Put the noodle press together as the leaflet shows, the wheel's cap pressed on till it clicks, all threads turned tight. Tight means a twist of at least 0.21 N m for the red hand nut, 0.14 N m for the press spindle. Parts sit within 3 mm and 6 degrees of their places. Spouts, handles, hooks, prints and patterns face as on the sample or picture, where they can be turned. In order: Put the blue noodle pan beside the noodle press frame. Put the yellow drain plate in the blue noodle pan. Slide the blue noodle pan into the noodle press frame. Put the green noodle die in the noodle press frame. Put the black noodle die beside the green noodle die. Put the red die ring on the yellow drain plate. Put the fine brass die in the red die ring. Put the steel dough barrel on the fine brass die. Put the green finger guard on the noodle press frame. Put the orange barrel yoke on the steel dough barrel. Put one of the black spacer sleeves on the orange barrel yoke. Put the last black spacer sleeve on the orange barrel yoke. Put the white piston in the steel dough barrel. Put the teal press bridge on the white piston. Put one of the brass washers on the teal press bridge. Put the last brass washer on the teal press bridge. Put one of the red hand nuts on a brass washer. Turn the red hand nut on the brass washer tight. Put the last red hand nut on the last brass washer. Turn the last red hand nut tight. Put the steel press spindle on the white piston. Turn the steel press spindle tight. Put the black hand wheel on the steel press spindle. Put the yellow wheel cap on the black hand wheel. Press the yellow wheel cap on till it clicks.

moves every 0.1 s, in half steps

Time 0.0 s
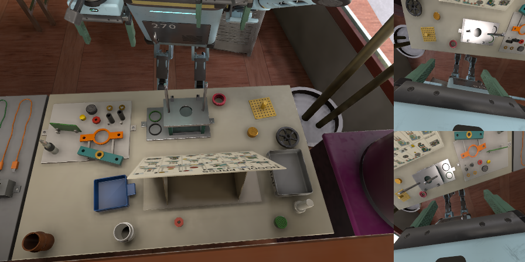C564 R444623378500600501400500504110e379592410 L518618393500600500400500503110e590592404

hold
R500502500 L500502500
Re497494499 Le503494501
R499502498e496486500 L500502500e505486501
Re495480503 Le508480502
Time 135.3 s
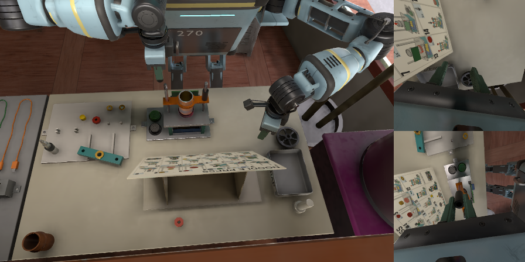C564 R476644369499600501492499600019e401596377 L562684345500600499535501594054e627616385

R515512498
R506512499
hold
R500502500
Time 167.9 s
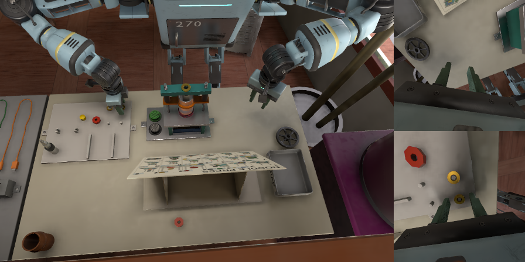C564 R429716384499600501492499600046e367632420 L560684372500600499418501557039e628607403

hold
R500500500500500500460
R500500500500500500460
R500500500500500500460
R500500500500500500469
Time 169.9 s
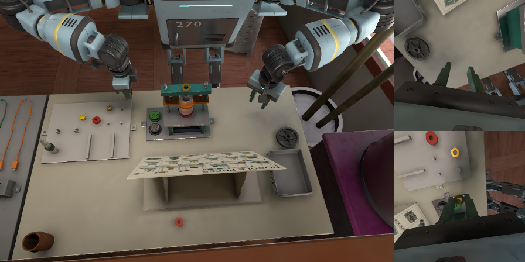C564 R444687383499600501492499600025e373623409 L560684372500600499418501557039e628607403

R563420498e542454441
R564424500e549452444
R569420499e556446445
R573426502e561446446
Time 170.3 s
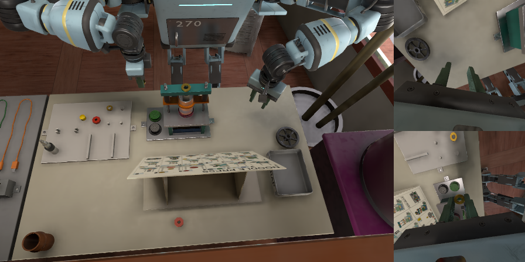C564 R458669383499600501492499600024e383612397 L560684372500600499418501557039e628607403

R574428501e569444451
R581434500e574446452
R586442497e581450456
R591454489e587454459
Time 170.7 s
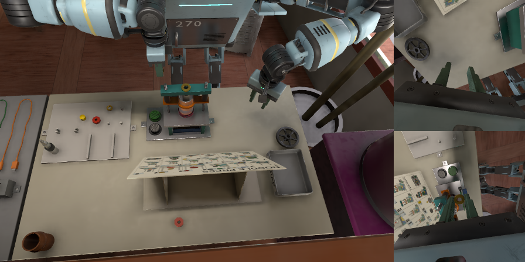C564 R476654382499600501492499600024e400600386 L560684372500600499418501557039e628607403

R596466482
R598480473
R597494467
R590500464
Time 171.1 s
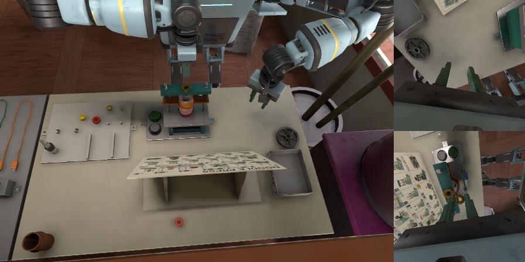C564 R497649377499600501492499600024e421595378 L560684372500600499418501557039e628607403

R578504467
R555508475e554496490
R531510486e532498495
R513510495
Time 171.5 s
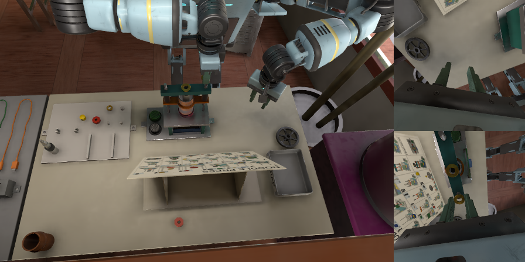C564 R510651372499600501492499600024e434594375 L560684372500600499418501557039e628607403

R505510497
R501506497
hold
R500502500
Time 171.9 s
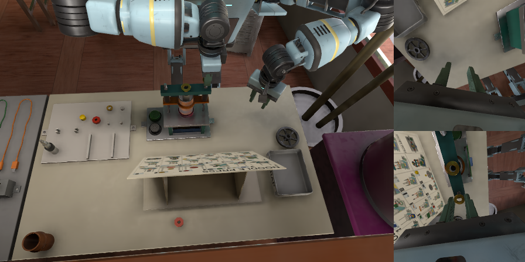C564 R511652372499600501492499600024e434595374 L560684372500600499418501557039e628608403

hold
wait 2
R500502500
R500506500
R500510500
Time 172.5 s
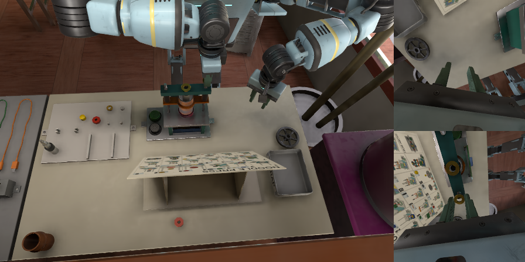C564 R511653372499600501492499600024e435596374 L560684372500600499418501557039e628608403

R500512500
R500512500
R500510500
R500510500
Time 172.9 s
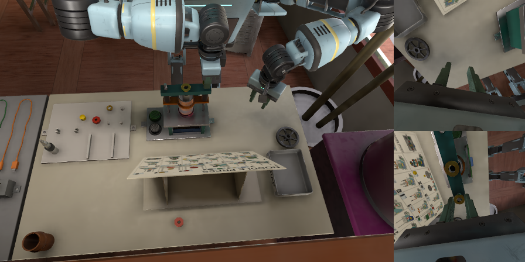C564 R511656372499600501492499600024e435597373 L560684372500600499418501557039e628608403

hold
R500502500
hold
hold
R500510500
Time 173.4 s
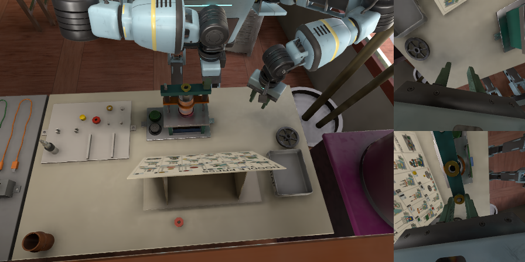C564 R511656372499600500492499600024e435597373 L560684372500600499418501557039e628608403

R500520500
R500522500
R500518500
R500510500
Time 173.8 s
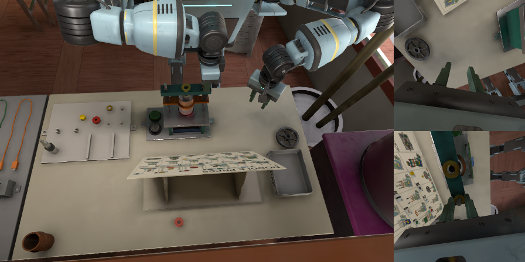C564 R511661372499600501492499600024e435599372 L560684372500600499418501557039e628608403

hold
hold
R500500500500500500515
hold
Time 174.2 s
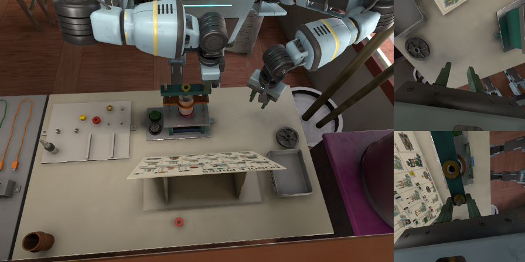C564 R511661372499600500492500600037e435600372 L560684372500600499418501557039e628608403

hold
hold
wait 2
R500492500
R500478500
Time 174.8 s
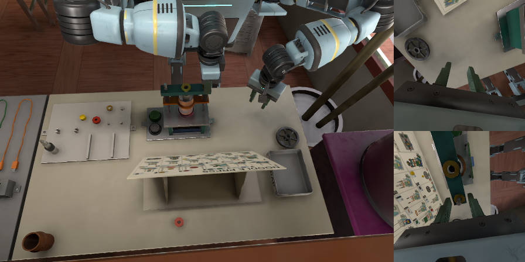C564 R511659372499600501492499600039e435599372 L560684372500600499418501557039e628608403

R500458500
R494446501
R465448504
R432458507e437480523
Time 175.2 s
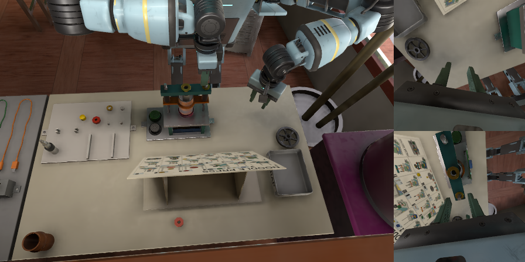C564 R506649372499600500492500600039e431595375 L561684372500600499418501557039e628608403

R409476511e417490528
R403494512e410506529
R401506513e406516534
R401510513501500502503
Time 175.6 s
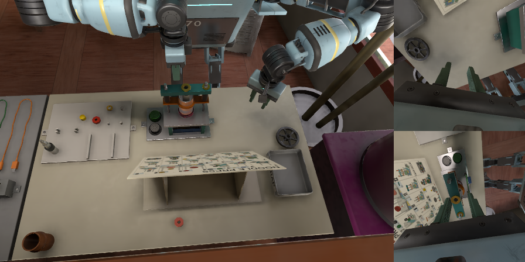C564 R485647375500600500492500600039e411595381 L560684372500600499418501557039e628607403

R401518513
R405526511
R406532513
R409538511e418542559
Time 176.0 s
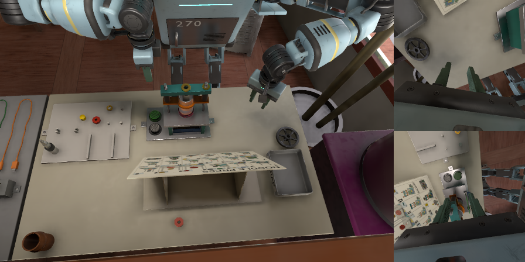C564 R464653377499600501492499600042e391604392 L560684372500600499418501557039e628607403

R412544512e424542565
R414550511500500500503e432544570
R418556510e441550569
R423562510e448552570
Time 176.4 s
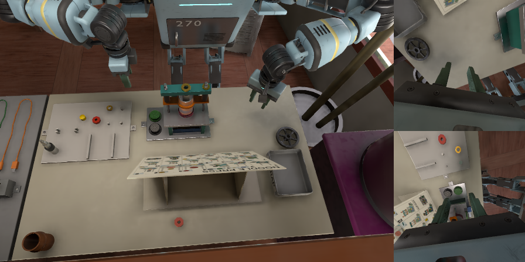C564 R445665380500600501492499600045e375614407 L560684372500600499418501557039e628607403

R429566509
R431572508
R435576508
R440578507
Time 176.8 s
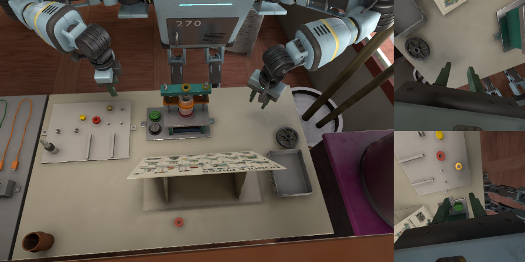C564 R430682382500600501492499600045e367624422 L560684372500600499418501557039e628607403

R446582506
R450584506
R455578505
R462568506
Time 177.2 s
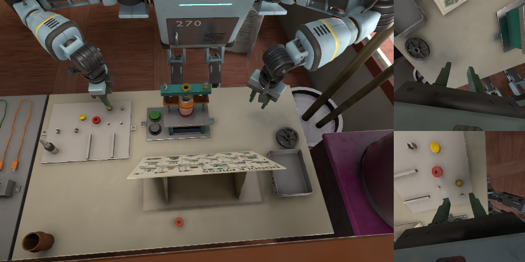C564 R419699383500600501492499600045e364630433 L560684372500600499418501557039e628607403

R474552503
R487536501
R493522500
R497514499
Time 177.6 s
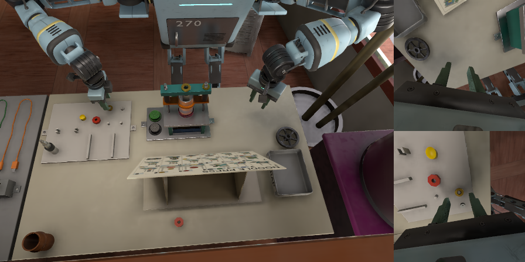C564 R416707384500600501492499600045e363631435 L560684372500600499418501557039e628607403

hold
R500502500
hold
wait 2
R501508502
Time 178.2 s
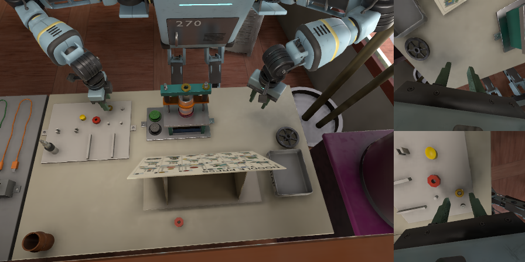C564 R416707383500600501492499600045e363631434 L560684372500600499418501557039e628607403

R501516502
R500528500
R500536500
R500532500
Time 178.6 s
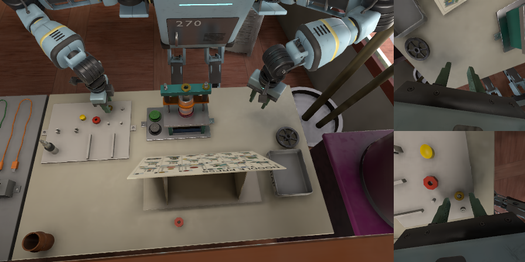C564 R416713384500600501492499600045e364632433 L560684372500600499418501557039e628607403

R500522500
hold
R500502500
hold
R500500500500500500460
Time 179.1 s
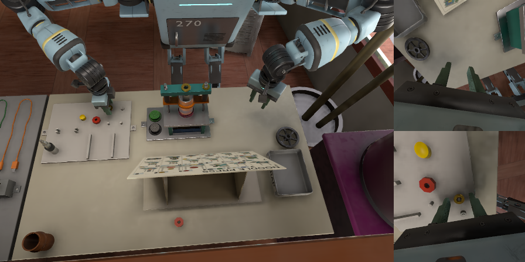C564 R416716384500600501492499600045e364632432 L560684372500600499418501557039e628607403

R500500500500500500460
R500500500500500500460
R500500500500500500470
hold
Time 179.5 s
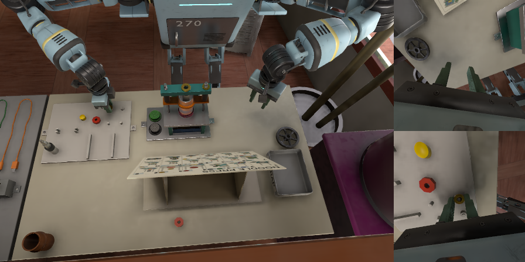C564 R416716384500600501492499600024e364632432 L560684372500600499418501557039e628607403

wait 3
R500496500
R500490500
R500482500
R502474499
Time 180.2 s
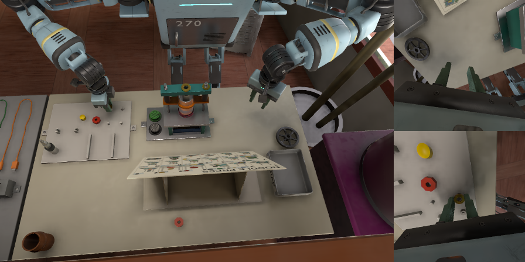C564 R416714384500600501492499600024e364632432 L560684372500600499418501557039e628607403

R512456497
R527438494
R543424491
R555416487e512480449
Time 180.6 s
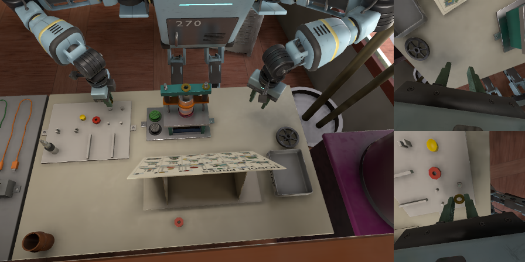C564 R422701382500600501492499600024e364630430 L560684372500600499418501557039e628607403

R563416485e516474440
R564416484e524466430
R565418485
R567418484
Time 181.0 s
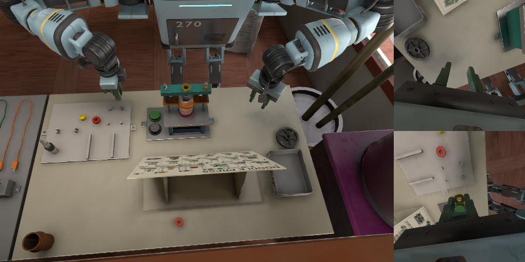C564 R436682379499600501492499600024e369623416 L560685372500600499418501557039e628608403

R569420483
R572422484
R573424483
R575426482
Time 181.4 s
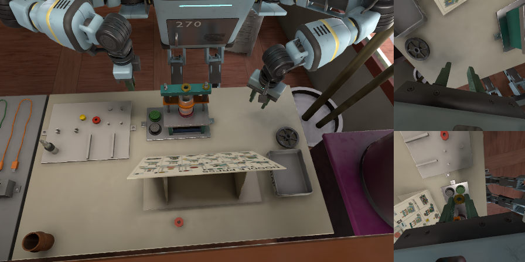C564 R452665375499600501492499600024e380613401 L560684372500600499418501557039e628608403

R578432483e565442444
R581438481
R583454480
R580472482
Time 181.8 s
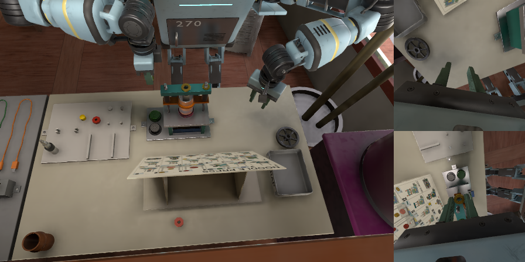C564 R469651371499600501492499600024e395602389 L560684372500600499418501557039e628607403

R558490485
R534506492
R516512495
R506510499
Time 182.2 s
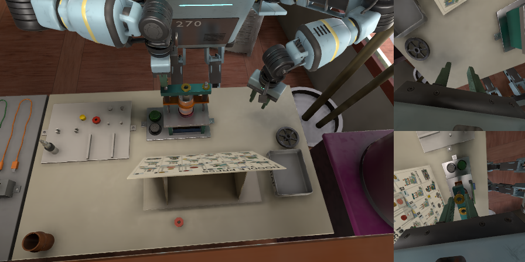C564 R478651369499600501492499600024e403601383 L560684372500600499418501557039e628607403

R502508499
hold
hold
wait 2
R500502500
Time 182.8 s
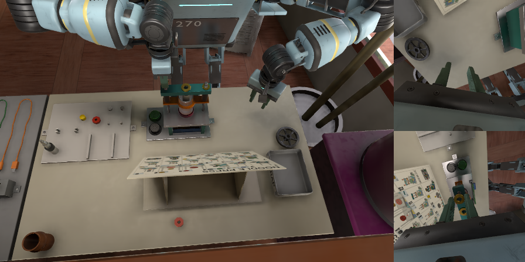C564 R479652369499600501492499600024e403601383 L560684372500600499418501557039e628607403

R500506500
R500510500
R500512500
R500512500
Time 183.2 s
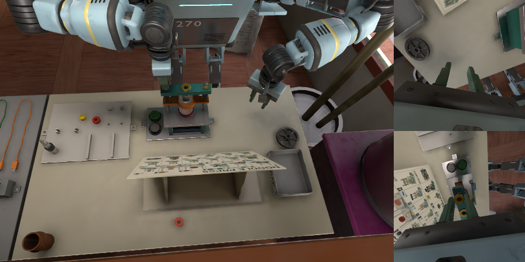C564 R479654369499600501492499600024e403602383 L560684372500600499418501557039e628607403

R500510500
R500510500
R500508500
hold
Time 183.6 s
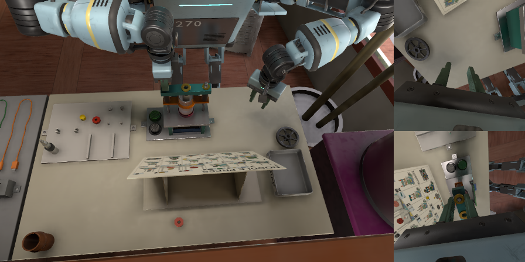C564 R479656369499600501492499600024e403603382 L560684372500600499418501557039e628607403

hold
R500510500
R500520500e502502499
R500522500
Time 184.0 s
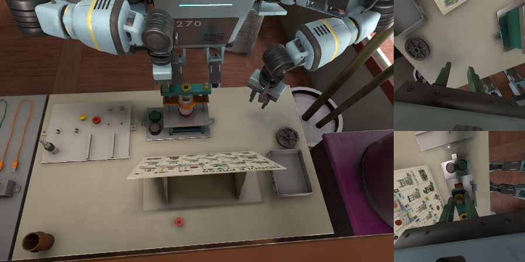C564 R479659369499600501492499600024e403604382 L560684372500600499418501557039e628607403

R500516500
R500508500
hold
hold
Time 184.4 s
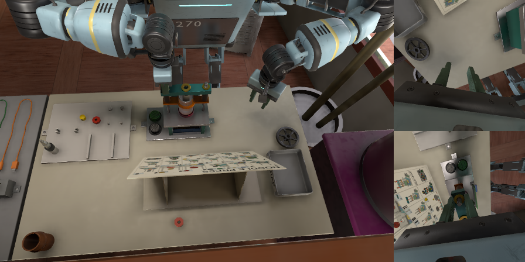C564 R479661369499600501492499600024e403604382 L560684372500600499418501557039e628607403

R500500500500500500515
hold
hold
hold
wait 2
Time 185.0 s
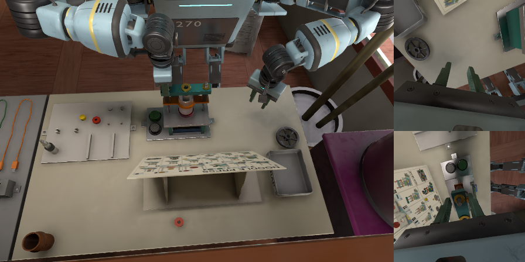C564 R479661369499600501492499600039e403604382 L560684372500600499418501557039e628607403

R500490500
R500478500
R500460500
R496448498
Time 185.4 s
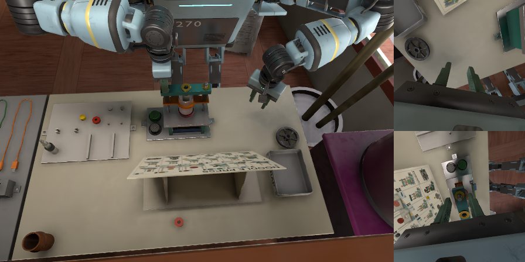C564 R479654369500600501492499600039e403602383 L560684372500600499418501557039e628607403

R471466478
R445498458500502500500
R440542452500504500500e461532516
R450572453e469534511
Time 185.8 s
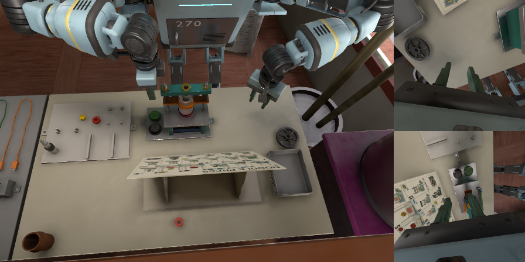C564 R468657360500600501494499600039e397605386 L560684372500600499418501557039e628607403

R459582457500502500500e475542505
R467576463498502501500e482540501
R475556473498502501500
R484534484
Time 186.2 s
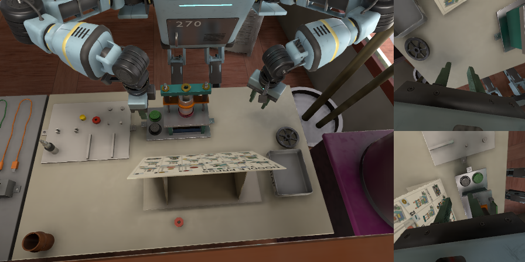C564 R461672353499600501495499600039e393613387 L560684372500600499418501557039e628607403

R495514491
hold
hold
hold
hold
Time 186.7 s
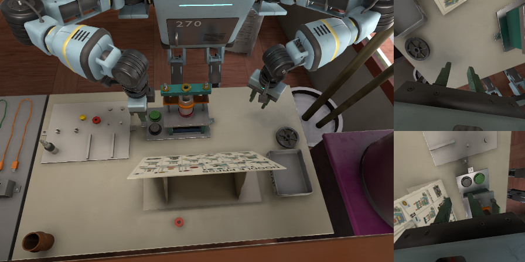C564 R461673353499600501495499600039e393614387 L560684372500600499418501557039e628607403

B500497505
B500492514
R498500501 B500485525
B500480534
